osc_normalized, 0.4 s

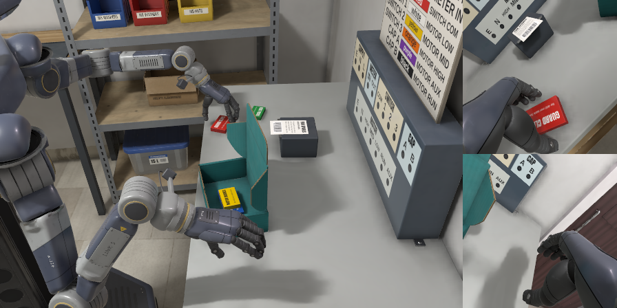R 464 -392 933, 33 -11 -94, 89 -29 34, 70, tips 15 4 124, 21 89 125, 4 89 126, -12 90 122, -28 92 108. L 596 243 834, -1 0 -100, -84 54 1, 81, tips 15 1 124, 21 -95 127, 4 -95 125, -13 -93 121, -28 -96 106. Base. Camera 310 -941 1614, 21 77 -61, 95 -29 -4

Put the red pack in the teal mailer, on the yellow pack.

[0.000, 0.000, 0.000, 0.000, 0.000, 0.000, -0.45, 0.000, 0.000, 0.000, 0.000, 0.000, 0.000, 0.000, 0.000, 0.000, 0.000, 0.000, 0.000, 0.000, 0.000, 0.000, -0.001, 0.003, -0.098, 0.000, 0.000, 0.000, -0.51, 0.000, -0.036, 0.000, -0.001, -0.026, -0.003, 0.000, 0.039, 0.000, 0.000, 0.047, 0.000, 0.004, 0.062, 0.015, 0.000, 0.000, 0.000]
